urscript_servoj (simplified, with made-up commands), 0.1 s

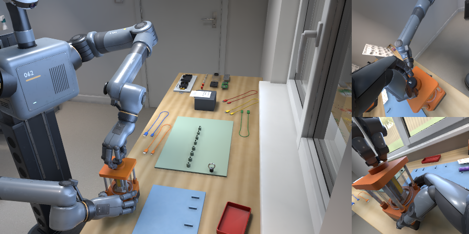R joints 28 52 -43 91 123 -43 -6, 527 -86 58, -40 77 -50, 89 46 -1, 94, tips 18 -11 122, 29 100 125, 6 100 125, -17 99 122. L joints 96 48 -93 106 112 -38 -20, 515 -60 193, -1 2 -100, -6 100 2, 35, tips 17 -21 124, 26 -73 124, 6 -73 124, -13 -40 67. Torso joints 675. Base. Camera 1133 -595 797, -50 71 -49, 83 56 -3
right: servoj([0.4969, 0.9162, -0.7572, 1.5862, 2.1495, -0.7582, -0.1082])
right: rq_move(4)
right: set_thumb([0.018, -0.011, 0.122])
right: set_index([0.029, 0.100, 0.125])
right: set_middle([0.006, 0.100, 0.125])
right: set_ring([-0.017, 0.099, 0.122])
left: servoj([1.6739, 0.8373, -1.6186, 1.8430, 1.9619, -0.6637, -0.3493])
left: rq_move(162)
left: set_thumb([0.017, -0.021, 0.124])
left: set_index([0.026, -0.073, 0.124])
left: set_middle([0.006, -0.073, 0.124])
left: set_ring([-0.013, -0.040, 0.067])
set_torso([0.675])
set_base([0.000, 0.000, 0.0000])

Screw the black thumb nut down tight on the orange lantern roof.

right: servoj([0.4934, 0.9131, -0.7559, 1.5838, 2.1490, -0.7559, -0.1167])
right: rq_move(46)
right: set_thumb([0.016, 0.019, 0.125])
right: set_index([0.029, 0.081, 0.127])
right: set_middle([0.006, 0.091, 0.126])
right: set_ring([-0.018, 0.095, 0.123])
left: servoj([1.8271, 0.8618, -1.8300, 1.9710, 1.6865, -0.4551, 0.1811])
left: set_thumb([0.017, -0.020, 0.124])
